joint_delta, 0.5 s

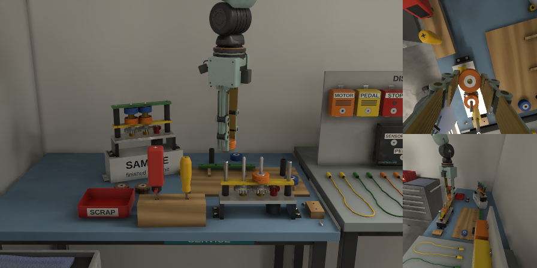R joints -16 45 108 0 26 -22, 749 204 196, 1 1 -100, 61 -80 0, 47. Torso joints 328. Camera -236 840 563, 84 -47 -29, -49 -87 0

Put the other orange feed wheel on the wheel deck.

R511486553494466303491
